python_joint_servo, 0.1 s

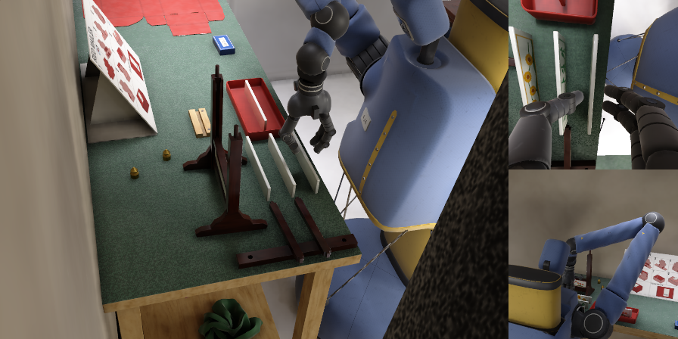R joints 141 20 -96 137 -55 43 37, 366 41 79, -7 0 -100, -100 -4 7, 34, tips 0 -29 177, 15 28 178, -15 27 178. Torso joints 321. Base. Camera 830 1099 1010, -22 -71 -67, -97 24 6
arm.servo_j([2.463, 0.342, -1.677, 2.400, -0.962, 0.743, 0.641])
arm.gripper.move(0.034)
arm.move_thumb(0.000, -0.029, 0.177)
arm.move_index(0.015, 0.028, 0.178)
arm.move_middle(-0.015, 0.027, 0.178)
torso.move(0.321)
base.move(0.000, 0.000, 0.000)

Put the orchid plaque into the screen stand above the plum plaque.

arm.servo_j([2.462, 0.342, -1.676, 2.400, -0.961, 0.741, 0.642])
arm.gripper.move(0.032)
arm.move_thumb(0.000, -0.026, 0.177)
arm.move_index(0.015, 0.026, 0.178)
arm.move_middle(-0.015, 0.025, 0.178)
